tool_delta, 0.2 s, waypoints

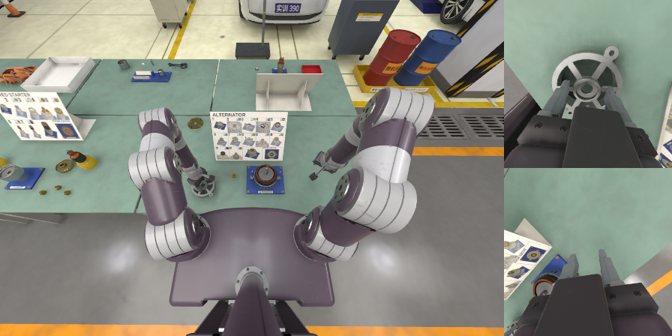R 328 700 387, 15 92 37, 81 10 -58, 41. L -278 873 363, 0 100 0, 45 0 89, 68. Base. Head 0 62. Camera 921, 0 88 47, 100 0 0

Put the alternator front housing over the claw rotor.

R500500500500500500500 L500500501500500500460 B500500500 E500500
